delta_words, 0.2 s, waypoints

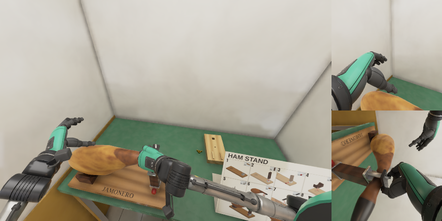R -50 453 309, 12 64 76, -99 1 15, 13, tips 15 27 124, 15 66 125, 7 45 63, -10 43 56, -22 42 51. L -309 354 348, 26 57 78, 55 58 -60, 93, tips 15 7 124, 21 -100 125, 4 -101 126, -12 -101 122, -27 -99 105. Base. Head -12 36. Camera 743, 0 59 81, 100 0 0

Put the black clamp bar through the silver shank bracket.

R right 0 close 13t500500500m500500500r500499500l500500500 L right 0 open 1t500500500i500500500m500500500r500500500l499499499 B500500500 E501499
